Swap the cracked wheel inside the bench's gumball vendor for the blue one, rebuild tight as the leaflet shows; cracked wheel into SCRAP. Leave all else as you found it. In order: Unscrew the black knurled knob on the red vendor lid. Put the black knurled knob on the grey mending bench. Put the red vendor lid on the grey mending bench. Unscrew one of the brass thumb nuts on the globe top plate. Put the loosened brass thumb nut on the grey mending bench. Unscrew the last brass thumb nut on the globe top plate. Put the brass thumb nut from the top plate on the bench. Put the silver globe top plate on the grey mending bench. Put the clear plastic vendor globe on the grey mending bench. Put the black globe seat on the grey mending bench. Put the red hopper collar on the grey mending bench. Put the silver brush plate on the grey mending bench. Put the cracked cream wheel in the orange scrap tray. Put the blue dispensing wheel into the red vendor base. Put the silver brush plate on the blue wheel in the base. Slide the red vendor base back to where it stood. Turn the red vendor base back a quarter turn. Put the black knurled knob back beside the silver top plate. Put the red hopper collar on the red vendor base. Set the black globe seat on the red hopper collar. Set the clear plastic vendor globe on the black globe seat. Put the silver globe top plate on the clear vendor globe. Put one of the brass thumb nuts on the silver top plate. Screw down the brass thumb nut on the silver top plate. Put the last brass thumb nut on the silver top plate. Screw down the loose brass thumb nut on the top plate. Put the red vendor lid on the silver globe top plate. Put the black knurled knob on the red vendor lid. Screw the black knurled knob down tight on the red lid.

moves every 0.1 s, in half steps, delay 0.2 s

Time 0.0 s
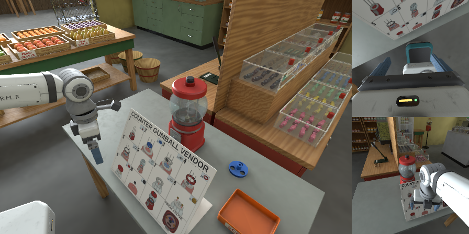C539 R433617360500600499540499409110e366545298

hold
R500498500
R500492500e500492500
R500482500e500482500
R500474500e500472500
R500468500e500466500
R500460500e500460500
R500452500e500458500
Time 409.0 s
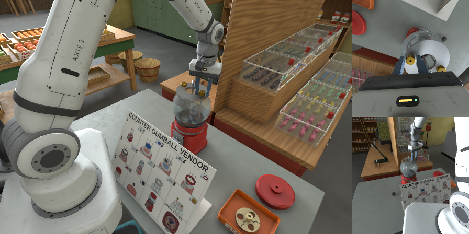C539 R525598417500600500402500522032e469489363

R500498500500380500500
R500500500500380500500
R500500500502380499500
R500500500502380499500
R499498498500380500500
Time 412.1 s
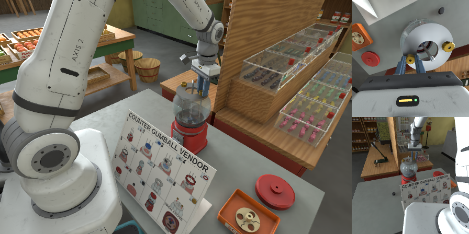C539 R524598417500600500456500590024e468489363

R500500500500620500500
R500500500500620500500
R500500500500620500500
R500500500500620500500
R500500500500620503500
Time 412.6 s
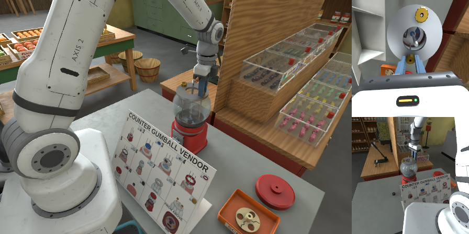C539 R524598417500600500557500582024e468489363

R500502500500620503500
R500502500500620500500
R500502500498620501500
R500502500500620503500
R500502500500620500500
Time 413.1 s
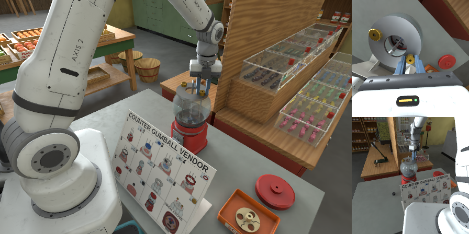C539 R524598417501600500599499485024e468489363

R500502500500620500500
R500502500501620502500
R500502500501620502500
R500502500501620502500
R500502500501622502500
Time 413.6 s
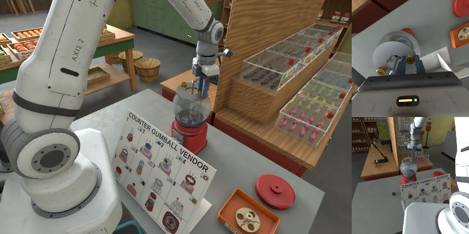C539 R524598417500600500529500404024e468489363

R500502500501622502500
R500502500501620502500
R500502500500620500500
R500502500500620500500
R500502500500620500500
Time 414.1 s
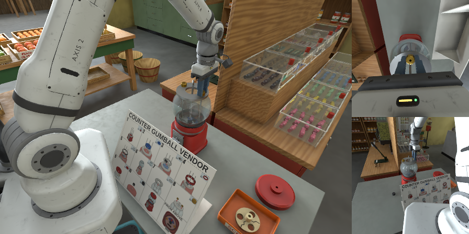C539 R524598417500600500426500432024e468489363

R500502500501620502500
R500502500501620502500
R500502500498594501500
R500502500498546501500
hold
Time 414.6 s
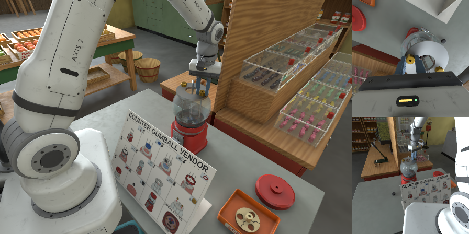C539 R524598417501600500407500537024e468489363

hold
R500502500500500500510
R500502500500500500508
hold
R500500500
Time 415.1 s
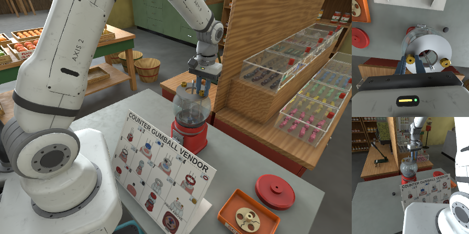C539 R524598417500600500417501556024e468489363

R500498500500490500500
R500498500500448500500
R500500500500406500500
R500500500500386500500
R500500500500380500500
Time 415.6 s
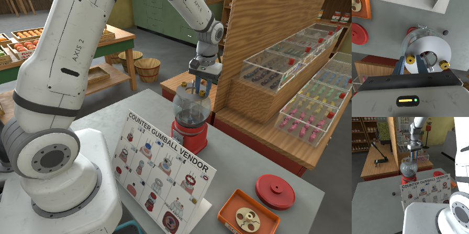C539 R525598417500600500409500541032e468489363

R500500500500380500500
R500500500501380502500
R500500500501380502500
R500500500502380499500
R500500500502380499500
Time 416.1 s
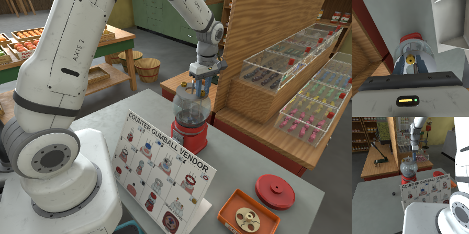C539 R525598417500600500422500438032e469489363

R499498498500380500500
R499498498500380500500
R500500500500380500500
R500500500500380500500
R500500500502380499500
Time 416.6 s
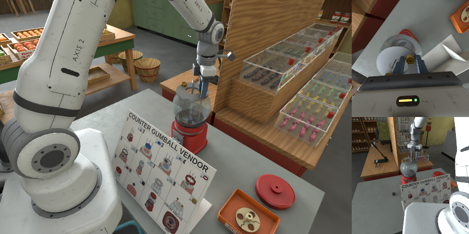C539 R525598417500600500522500402032e469489363

R500500500502380499500
R500500500500380497500
R500500500499380498500
R500500500500380500500
R500498500500380500500
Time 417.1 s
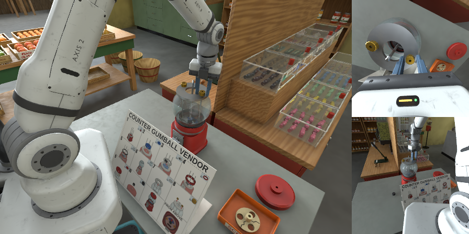C539 R525598417500600500597500477032e469489363

R499498498502380499500
R497500500502380499500
R500500500500380500500
R500500500499380498500
R500500500502380499500
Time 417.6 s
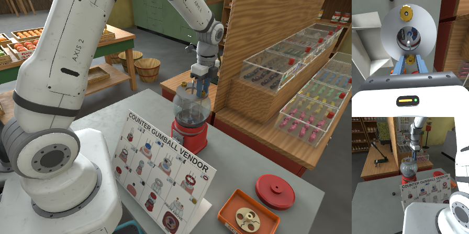C539 R524598417500600500563500578032e468489363

R500500500502380499500
R500500500500388500469
R500500500500430500500
R500498500500474500500
hold
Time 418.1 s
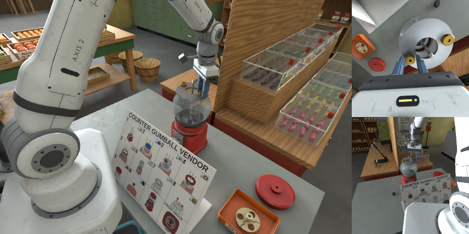C539 R524598417500600500459500591032e469489363

R500498500500508500500
R500498500500552500500
R500498500500596500500
R500498500500616500500
R500498500500618500500
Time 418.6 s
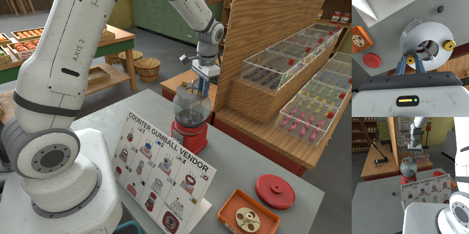C539 R525598417500600500463500593024e469489363

R500498500500620500500
R498498501500620500500
R498498501498620501500
R498498501500620503500
R498498501501620502500
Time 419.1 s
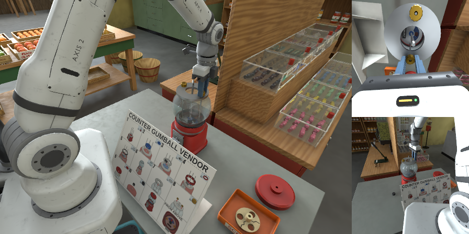C539 R525598417501600500566500575024e468489363

R498498501500620500500
R500500500500620500500
R500500500500620500500
R500500500501620502500
R501500502501620502500
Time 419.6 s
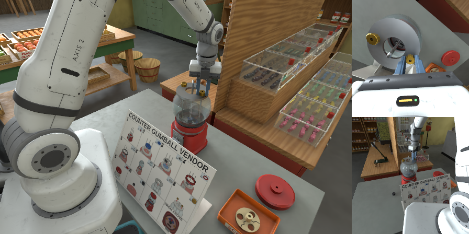C539 R524598416500600500596500474024e468489363

R501500502501620502500
R500500500501622502500
R500500500501622502500
R500500500501620502500
R500500500501620502500
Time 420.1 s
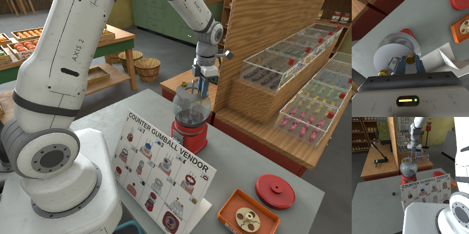C539 R524598417501600500518500402024e468489363

R500500500501620502500
R500500500501620502500
R500500500500620500500
R500500500500620500500
R500500500500620500500
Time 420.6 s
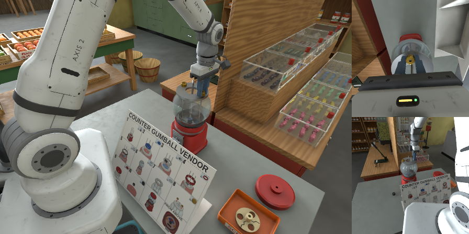C539 R524599417500600500419500441024e469489363

R500500500500620500500
R500500500498612501500
R500500500501570502500
R500500500501526502500
hold
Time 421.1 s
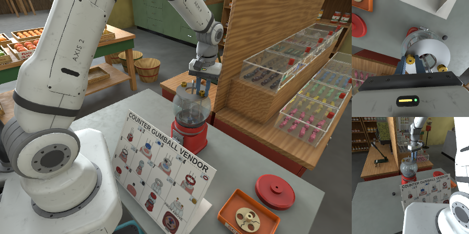C539 R525599417500600500411501545024e469489364

hold
R500500500500500500510
R500500500500500500508
hold
hold
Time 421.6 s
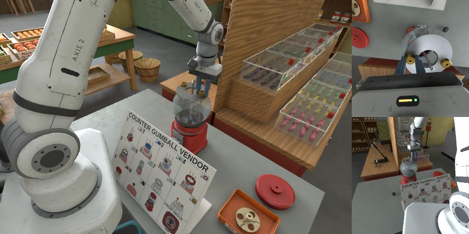C539 R525599417501600500417500555027e469489363

R499498498500490500500
R499498498500450500500
R500500500500406500500
R500500500500384500500
R500500500500380500500
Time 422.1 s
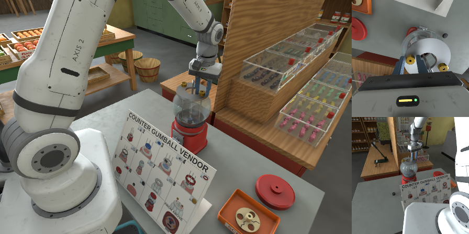C539 R524598417500600500405500533032e468489363

R500498500500380500500
R500498500500380500500
R500500500500380500500
R500500500500380500500
R500500500502380499500
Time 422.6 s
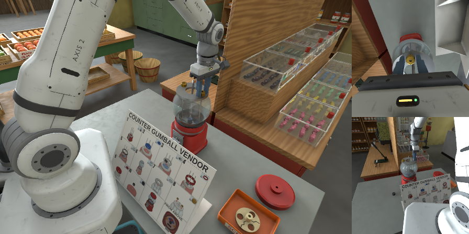C539 R525598417500600500429500429032e469489363

R500500500502380499500
R499498498500380500500
R500498500500380500500
R500500500500380500500
R500500500500380500500
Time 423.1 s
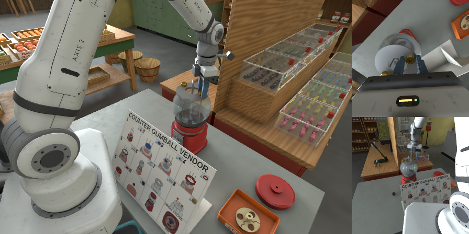C539 R524598417500600500533500406032e469489363

R500500500500380500500
R500498500502380499500
R500498500502380499500
R499500498500380497500
R500500500499380498500
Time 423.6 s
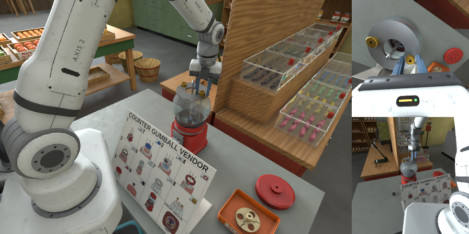C539 R525598417500600500599500489032e469489363

R500498500500380500500
R500500500500380500500
R500500500502380499500
R500500500502380499500
R499498498500380500500
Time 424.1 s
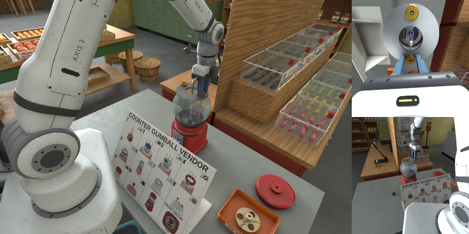C539 R525598417500600500553500585032e469489363

R499498498500380500500
R500500500502388499468
R500500500502430499500
hold
R500498500500496500500
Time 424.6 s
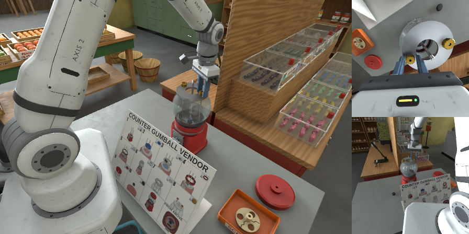C539 R525598417500600500453500588032e469489363

hold
hold
R500500500500510500500
R500500500500550500500
R500500500498594501500
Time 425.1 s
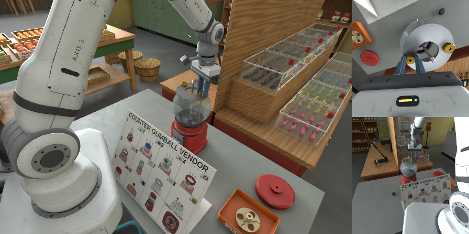C539 R524598417500600500449500586024e469489363

R500500500498616501500
R500500500498620501500
R500500500500620500500
R500500500498620501500
R500500500498620501500
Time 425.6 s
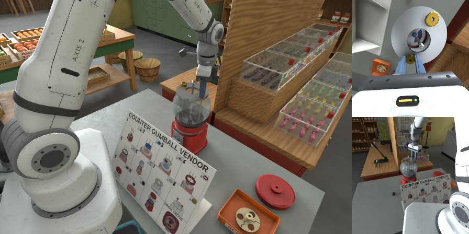C539 R524598417500600500537500593024e469489363

R500500500500620500500
R500500500500620500500
R500500500498620501500
R500500500500620503500
R500500500501620502500
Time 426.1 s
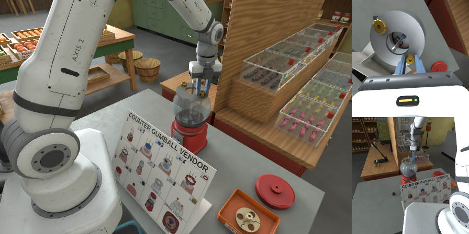C539 R524598417501600500600499507024e468489363

R500500500501620502500
R500500500501620502500
R500500500501620502500
R500500500501620502500
R500500500501620502500
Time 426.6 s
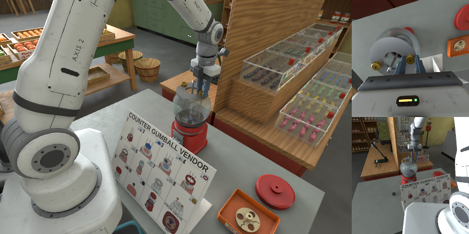C539 R524598417501600500550500413024e468489363

R500500500501620502500
R500500500501622502500
R500500500501622502500
R500500500501620502500
R500500500500620500500
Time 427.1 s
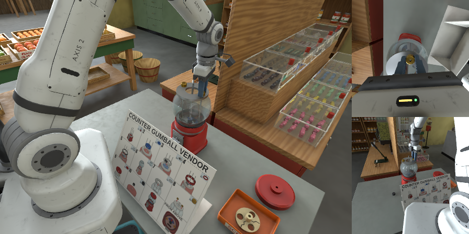C539 R524598417500600500443500418024e469489363

R500500500500620500500
R500500500500620500500
R500500500500620500500
R500500500500612500500
R500500500501570502500
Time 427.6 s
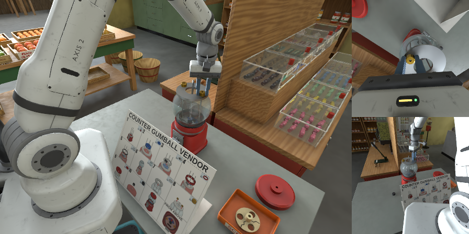C539 R524598417500600500401500516024e469489363

hold
R500500500500504500500
hold
hold
R500500500500500500510
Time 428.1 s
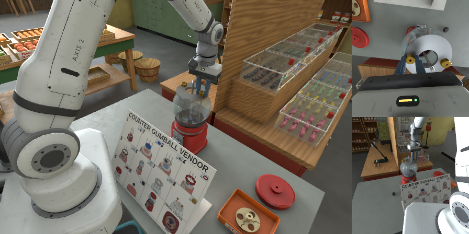C539 R524598417501600500417500555024e468489363

R500500500500500500508
hold
hold
R500500500500492500500
R500500500500452500500
R500500500500412500500
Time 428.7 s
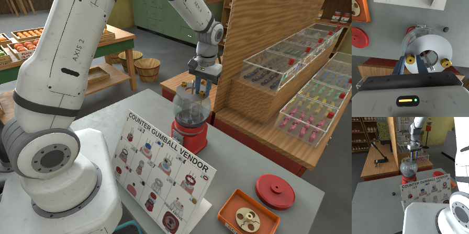C539 R525599417501600500417500555032e469489363

R500498500500392500500
R500498500500388500500
R499500498500388500500
R499500498500388500500
R500500500500388500500
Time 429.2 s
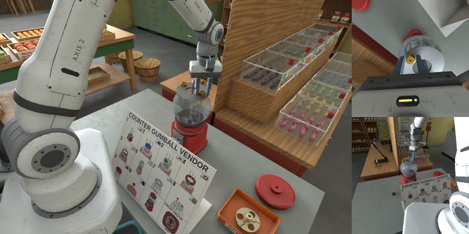C539 R525598417500600500402500483032e469489363

R500500500500388500500
R500500500500388500500
R500500500500388500500
R500500500500388500500
R500500500502388499500
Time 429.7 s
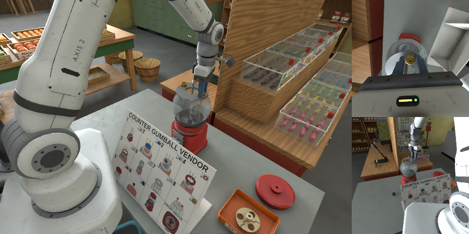C539 R525599417500600500466500406032e469489363

R500498500502388499500
R499498498500388500500
R500500500500388500500
R500500500500388500500
R500500500500388500500
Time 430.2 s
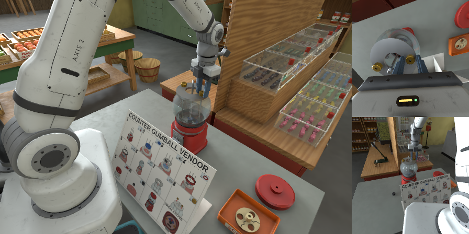C539 R524598417500600500564500423032e469489363

R500500500500396500468
R500500500502434499500
hold
hold
hold
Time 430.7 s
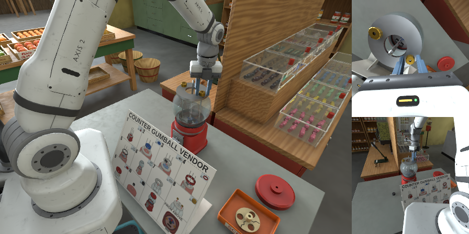C539 R525599417500600500600500503030e469489363

R502498499499500498500
R502498499499508498500
R502498499500546500500
R502498499500588500500
R502498499498608501500
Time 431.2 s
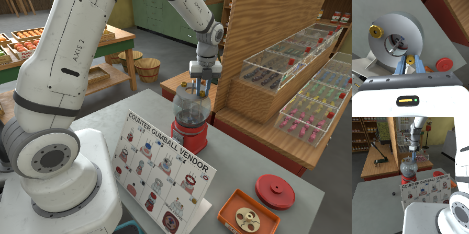C539 R524599417500600500600500503024e469489363

R500498500498614501500
R500498500500614500500
R500498500500612500500
R500498500500612500500
R500498500500612500500
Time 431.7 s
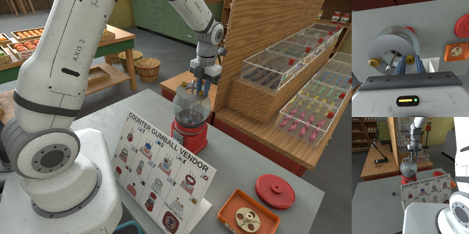C539 R525599417500600500561500421024e469489363

R500498500500612500500
R500498500501612502500
R500498500501614502500
R500498500500614500500
R500500500500614500500
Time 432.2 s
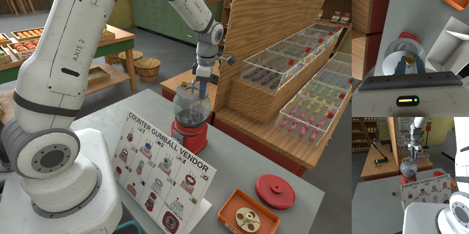C539 R525599417500600500462500407024e469489363

R498500501500614500500
R500500500501614502500
R500500500501614502500
R500500500500614500500
R500500500498606501500
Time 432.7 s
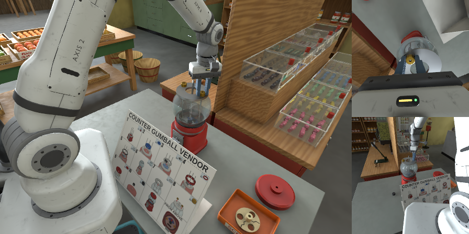C539 R524599417500600500401500486025e469489363

R500500500498568501500
R500500500500526500500
hold
hold
R500500500500500500512
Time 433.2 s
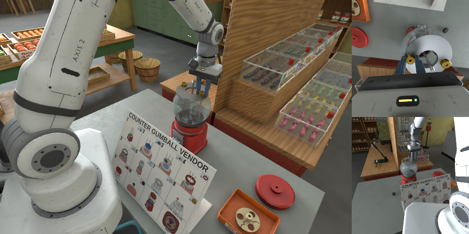C539 R524599417500600500416500555024e469489363

hold
hold
hold
hold
hold
R500486500
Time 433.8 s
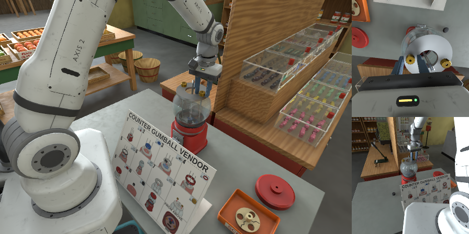C539 R525599417500600500416500555036e469489363

R502474499
R502464493500496500500
R505462485500492500500
R513474466500480500500
R521490445500468500500
